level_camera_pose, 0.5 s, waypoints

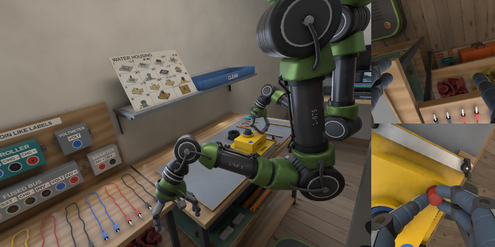R 379 468 958, 10 99 -3, 94 -10 -31, 7, tips 0 -12 144, 12 12 145, -12 12 146. L -98 461 409, 0 100 -1, -92 -1 -38, 109, tips 0 64 146, 12 -63 147, -12 -63 147. Base. Camera 586, -5 35 94, 99 16 0
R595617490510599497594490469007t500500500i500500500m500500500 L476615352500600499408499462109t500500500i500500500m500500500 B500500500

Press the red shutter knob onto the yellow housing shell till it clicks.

R595618489510599497594490469000t500528483i500475486m500474486 L476615352500600499408499462110i500500501
